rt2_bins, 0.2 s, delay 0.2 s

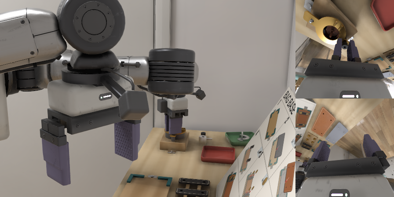R 582 39 268, 0 0 -100, 0 -100 0, 94. L 168 626 69, 0 0 -100, 92 -40 0, 18. Base. Camera 979 -241 473, -71 66 -25, 68 73 0

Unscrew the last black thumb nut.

0 128 128 128 128 128 128 0 127 131 128 128 128 128 205 128 128 128
